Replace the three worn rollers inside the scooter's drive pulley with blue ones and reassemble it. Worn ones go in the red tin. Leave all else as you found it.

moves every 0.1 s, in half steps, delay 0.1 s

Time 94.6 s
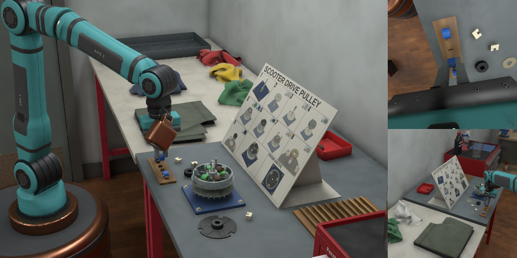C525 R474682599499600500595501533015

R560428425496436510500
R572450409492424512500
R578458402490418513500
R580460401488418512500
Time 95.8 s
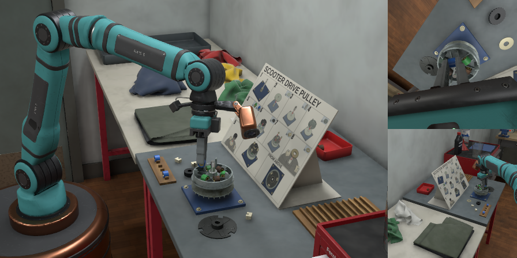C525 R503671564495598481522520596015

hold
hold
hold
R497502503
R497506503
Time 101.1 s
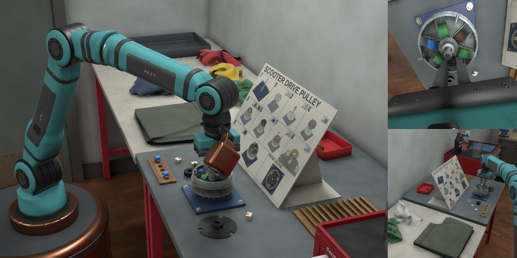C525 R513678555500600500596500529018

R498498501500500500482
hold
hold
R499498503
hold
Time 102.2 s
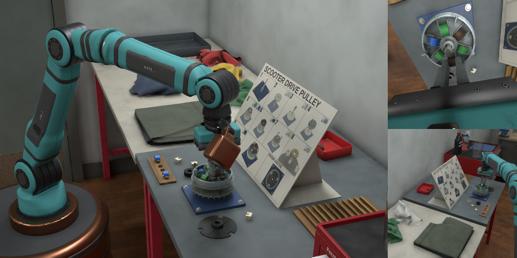C525 R513671555500600500596500529015

R541416541489500500500
R563414563482502499500
R580414577478502498500
R587416585476502499500
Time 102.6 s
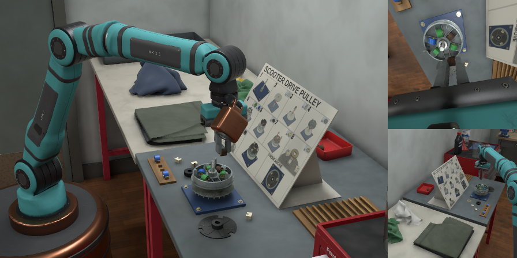C525 R519658560500600495596502529015

R591416588476502499500
R594420589476502499500
R594420589476502499500
R594420591476502499500
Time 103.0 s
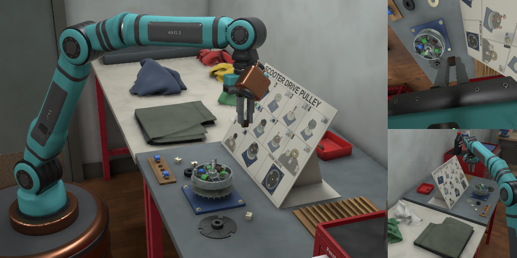C525 R534644575500598480596506527015

R594422591476502499500
R595426592473502498500
R596432594473502498500
R597444598473502498500
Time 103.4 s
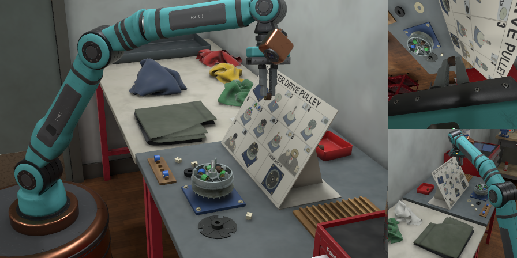C525 R551630590500594466597509525015

R599462602473502498500
R600488605471502497500
R597512607470500495500
R593540604472498494500
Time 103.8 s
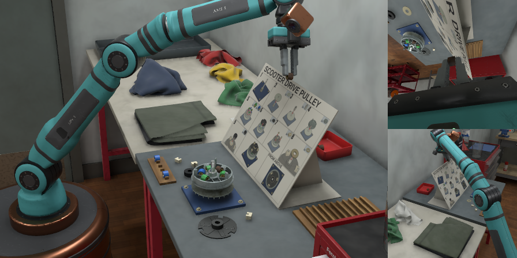C525 R568623607500587451597512521015

R588560597474494494500
R586580587475488491500
R585594575478480488500
R585608558480470484500
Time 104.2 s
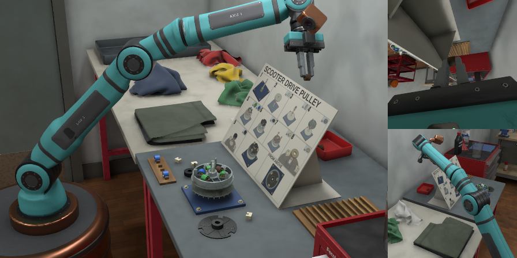C525 R584632624505578437597512522015

R584618541484462483500
R580628525488454481500
R573632513492452482500
R561634505495454483500
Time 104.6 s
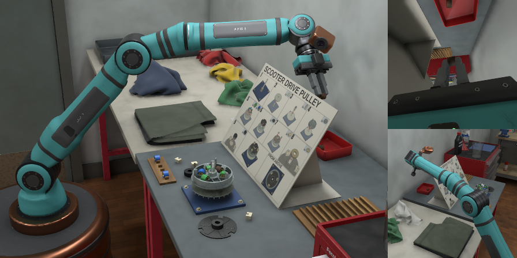C525 R599652633524569432592507540015

R548632501498462486500
R531616502498474490500
R517590499500484494500
R506554500
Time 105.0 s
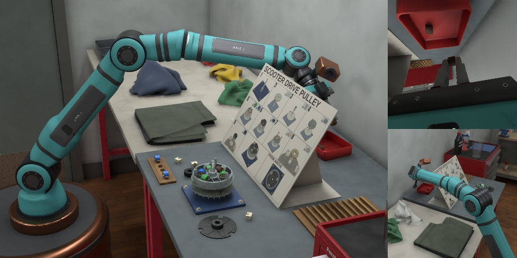C525 R609675634545564438580501560015

R499524498
hold
hold
hold
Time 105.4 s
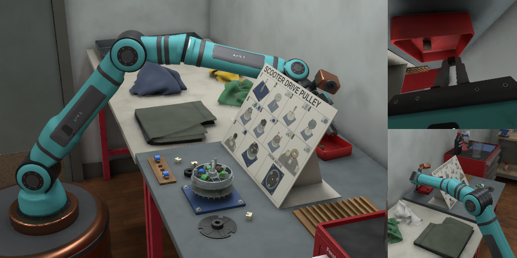C525 R610682634548563439578500562015

hold
hold
R497496497
hold
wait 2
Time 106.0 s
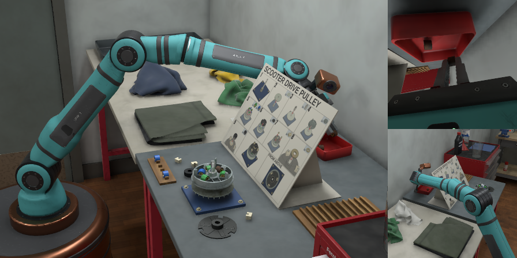C525 R610682634548563439578500562015

R501498493
R502500490
R502514490
R500530496
R499542498
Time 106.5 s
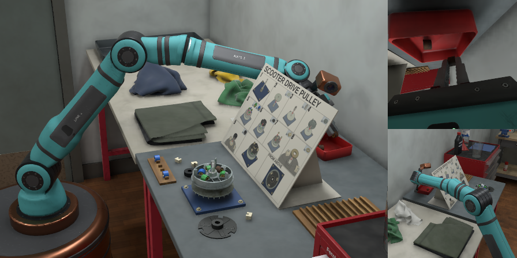C525 R610683633548564439578500562015

R499544498
R499536498
R497526499
hold
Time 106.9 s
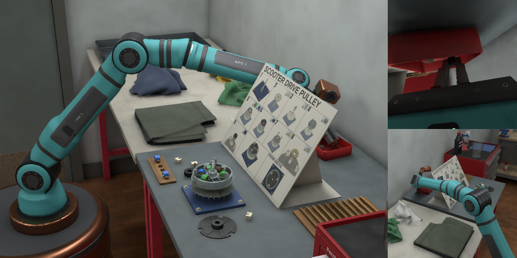C525 R610690632548563439578500562015

R498504501
hold
hold
hold
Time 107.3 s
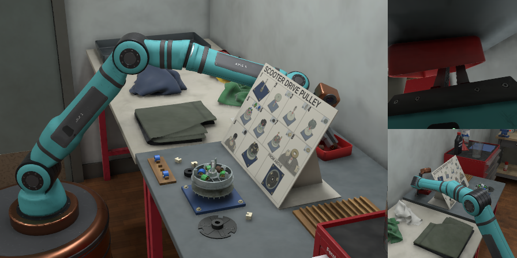C525 R610692633548563439578500562015

R497496499500500500510
R497496499500500500505
hold
hold
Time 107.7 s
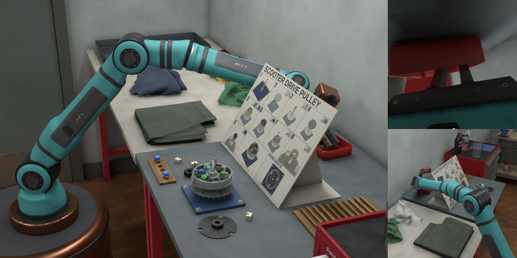C525 R610692633548564439578500562020

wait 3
R498472501
R498446501
R494418502
R483408507501502502500
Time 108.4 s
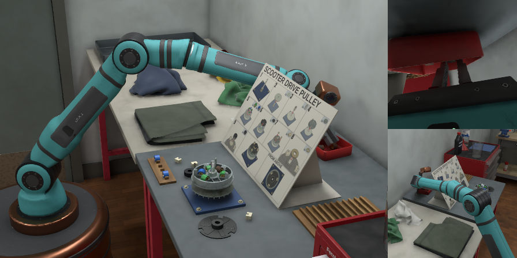C525 R610689633548563439578500562020

R457402527503508503500
R425404549507514506504
R397414571508518508500
R380428581508520510500
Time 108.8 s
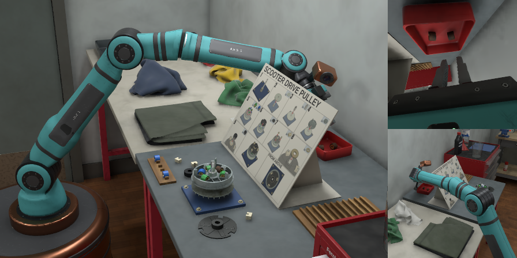C525 R605674636545565439581501559023

R369446585509522511500
R362454584511524511500
R355462574514524512500
R348466561515522511500
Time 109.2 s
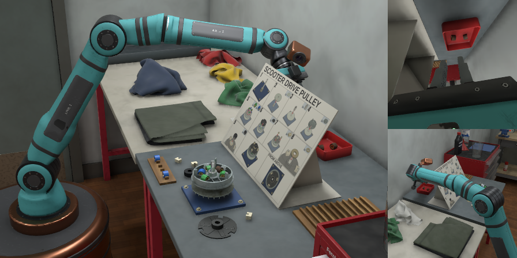C525 R583663651533571437587502549024

R341474545518520512500
R336480527520518511500
R334488502522514512500
R337496479524512512500
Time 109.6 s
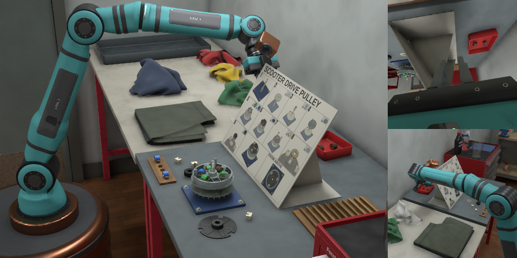C525 R557658659522578441592503538024

R345506450526510511500
R355512428525510509500
R369520405523506508500
R382524393520506507500
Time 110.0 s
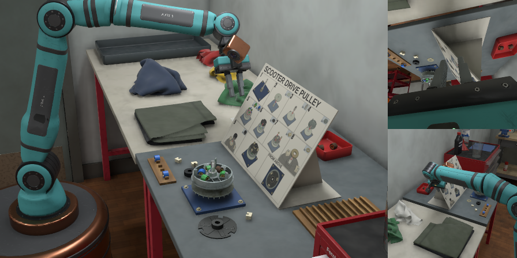C525 R531659653514587452594503533024

R392526382520504507500
R399526378519504505500
R401526377519502505500
R403526376517502504500
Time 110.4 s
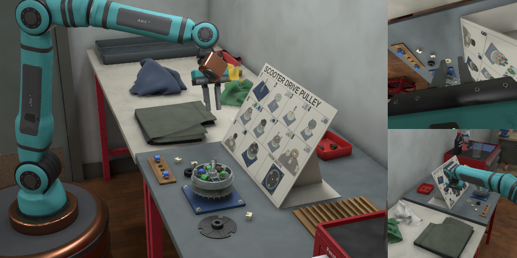C525 R512663634509592463595503531024

R403526376517502504500
R404526375517502504500
R404528375517502504500
R408534378517502504500
